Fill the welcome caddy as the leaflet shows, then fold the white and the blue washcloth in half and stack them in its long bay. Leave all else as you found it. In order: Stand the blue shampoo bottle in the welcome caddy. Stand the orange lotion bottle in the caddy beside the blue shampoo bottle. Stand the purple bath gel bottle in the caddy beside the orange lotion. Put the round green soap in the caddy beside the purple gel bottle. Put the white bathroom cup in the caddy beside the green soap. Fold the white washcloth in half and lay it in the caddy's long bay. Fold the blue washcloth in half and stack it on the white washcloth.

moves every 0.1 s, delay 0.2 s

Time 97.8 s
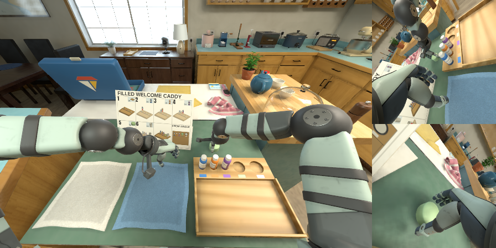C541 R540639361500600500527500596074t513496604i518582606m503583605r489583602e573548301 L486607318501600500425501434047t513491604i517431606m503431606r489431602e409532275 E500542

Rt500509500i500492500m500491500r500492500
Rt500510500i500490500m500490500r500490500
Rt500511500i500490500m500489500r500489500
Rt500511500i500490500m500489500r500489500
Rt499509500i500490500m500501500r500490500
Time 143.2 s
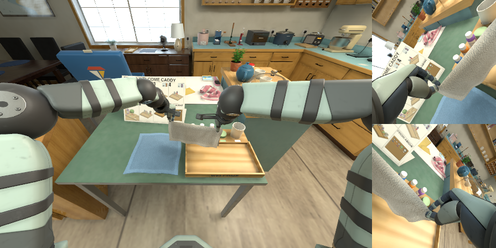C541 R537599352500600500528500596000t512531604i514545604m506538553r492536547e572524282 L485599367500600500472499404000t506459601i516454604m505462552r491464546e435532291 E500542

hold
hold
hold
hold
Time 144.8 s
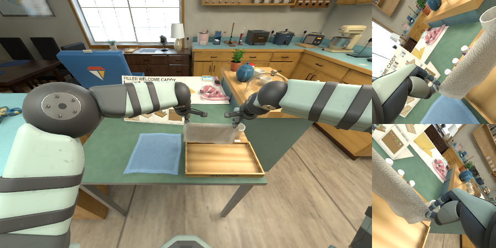C541 R560600359500600500511500599000t512531604i514545604m506538553r492536547e592529277 L507600365500600500490500401000t506459601i516454604m505462552r491464546e457533293 E500542

R514519503501496500500 L514520496
R502525495501498499500 L501526492
R497527486 L496527486
R498526480e514513497 L498526479
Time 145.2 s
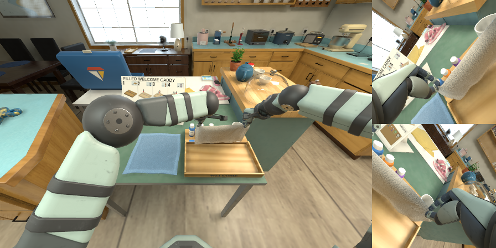C541 R573606364499600500501500600000t512531604i514545604m506538553r492536547e598536276 L519606363500600500499500400000t506459601i516454604m505462552r491464546e470539293 E500542

R500525475 L501525474500500500500
R501524473 L501523473e497506505
R499523473 L499523473
R498523474500499500500 L498523473
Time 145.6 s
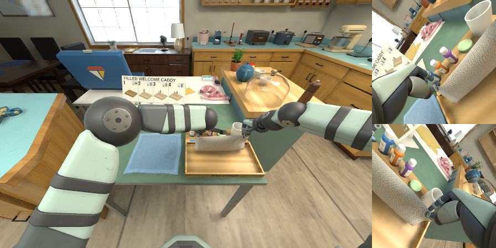C541 R573617356500600500501500600000t512531604i514545604m506538553r492536547e605540275 L520617356500600500499500400000t506459601i516454604m505462552r491464546e469540295 E500542

R498522474 L498523473
R499522473 L499523473
R500523473 L500522472
R499522474 L499522473
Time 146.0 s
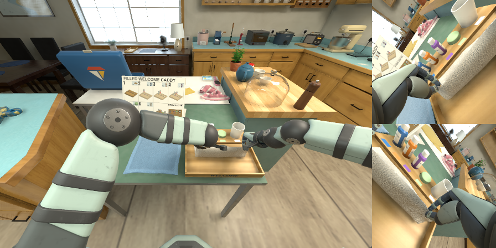C541 R573627346500600500500500600000t512531604i514545604m506538553r492536547e610545271 L520627346500600500500500400000t506459601i516454604m505462552r491464546e469542297 E500542

R499519478 L499519477
R499514483 L499514482
R499508490 L499507490
hold
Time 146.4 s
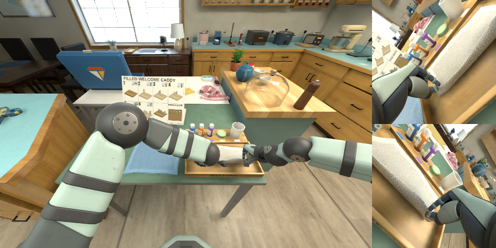C541 R573636336500600500500500600000t512531604i514545604m506538553r492536547e615549268 L520636335500600500500500400000t506459601i516454604m505462552r491464546e471545297 E500542

hold
R499499499 L499500499
L499500499
Rt502514494i502489495m500500502r500499502 Lt507493497i500511495m500501502r501501502
Rt501501499i500502500m500499504r500499504 Lt506508501i498499499m500502506r501502505
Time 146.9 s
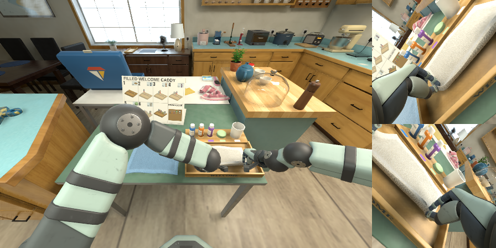C541 R573638333500600500500500600000t512531604i514545604m506538553r492536547e616551268 L520638333500600500500500400000t506459601i516454604m505462552r491464546e472545297 E500542

Rt501491500i499512501m500498507r500497506 Lt506518503i497490501m500500507
Rt501490500i499513501m500499507r500498506 Lt508520503i498487501m500500506r500502506
Rt501490501i499513501r500499505 Lt509518503i498487501m500500504r500500505
Rt500495500i499505500m500501503 Lt502507501i499495500m500501503r500500504
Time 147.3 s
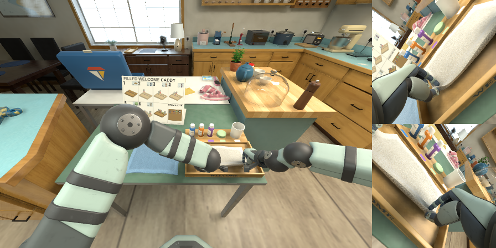C541 R573638333500600500500500600004t513527604i513551605m506536558r492534552e616551268 L520638333500600500500500400001t509470603i514449605m505463558r492466551e472545298 E500542

Rt500499500i500501500 Lt500501500i500499500m500500502
Li500501500
Ri500499500
hold
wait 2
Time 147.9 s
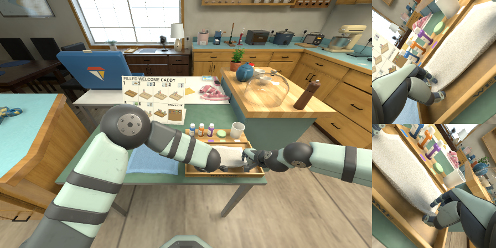C541 R573638333500600500500500600015t513521604i513558605m506537562r492533555e616551268 L520638333500600500500500400015t513479604i513442605m505464562r492466556e472545297 E500542

hold
R498499499 L498500499
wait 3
R499486499 L499486499
R499473499500500499500t500497500i500502500e500491491 L498473499t500503500i500497500
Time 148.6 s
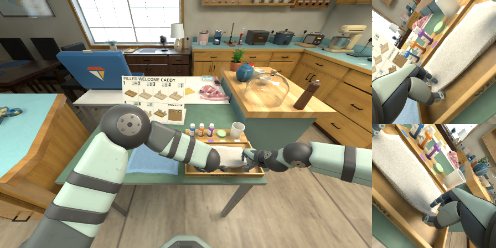C541 R573638333500600500500500600014t513521604i513558605m506537562r492533555e615550268 L519639333500600500500500400015t513479604i513442605m505464562r492466556e472545298 E500542

R495468499t500494500i500505500e497487493 L494468500t500506500i500495500
R488472500i500505500 L487472501
R475478506 L473477507
R461484510 L459483511e460490502
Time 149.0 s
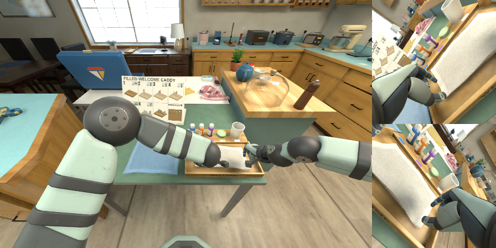C541 R572629333500600500500500600020t513517604i513561605m506537562r492533555e615547266 L518629333500600500500500400020t513483604i513438605m505464562r492466556e469540296 E500542

R451489513500501499500 L450489514
R448493513 L447493513
R448495512 L447494513
R449496511 L447495512
